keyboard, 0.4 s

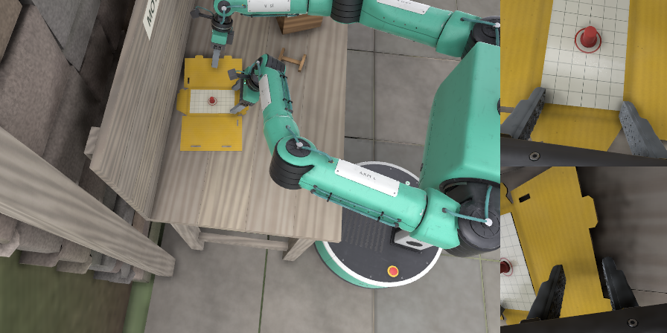R -98 1125 810, -19 90 -39, 4 40 92, 40. L -29 1137 664, -51 86 2, 5 0 100, 79. Base. Camera 1154, 2 94 35, 100 -2 0

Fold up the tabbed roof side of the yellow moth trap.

R> r20 s7 k1 j1
